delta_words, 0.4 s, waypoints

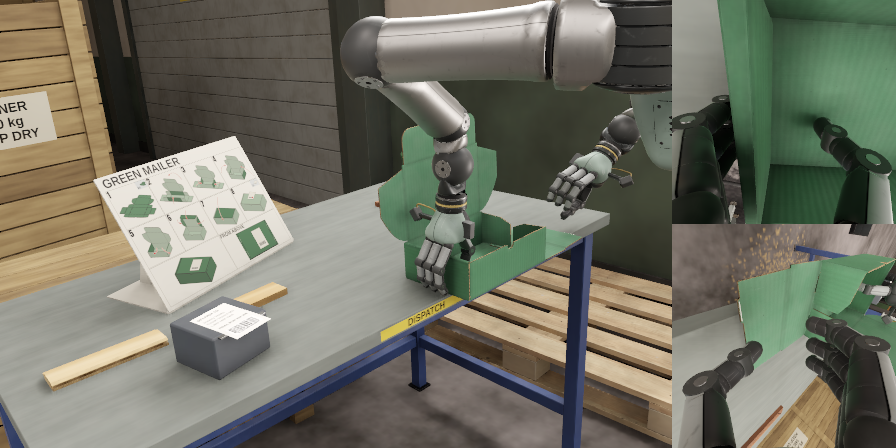R 491 472 1361, -69 65 -31, -42 -71 -56, 44, tips 0 -32 145, 23 30 147, 0 30 147, -23 30 147. L 182 520 1122, -5 100 4, 78 1 63, 60, tips 0 40 145, 23 -37 146, 0 -38 147, -23 -37 146. Base. Camera 541, -3 33 94, 100 8 0

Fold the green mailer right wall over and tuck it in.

R right 33 down 14 near 5 tipnear 12 cw 17 tipright 9 open 1t500500500i500500500m500500500r500500500 L left 2 down 6 near 2 tipnear 1 tipleft 1 close 3t500498501i500500500m500500500r500500500 B500500500
